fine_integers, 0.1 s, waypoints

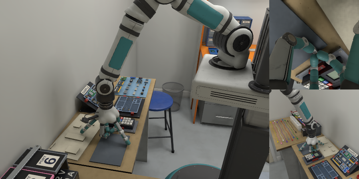R 490 288 10, 0 0 -100, 7 -100 0, 11, tips 0 -13 133, 112 -36 130, 8 11 133, -8 11 133, -109 -35 133. Base. Camera 86 924 637, 35 -81 -47, -92 -40 0
49037,28822,978,31360,1060,-14,1130,0,-1312,13296,11162,-3632,13030,789,1132,13300,-805,1149,13293,-10906,-3543,13273,0,0,0

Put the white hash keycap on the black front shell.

49036,28812,1045,31370,1241,12,0,0,-1018,13076,10656,-3462,13434,676,977,13149,-681,987,13131,-10778,-3529,13403,15,-17,0
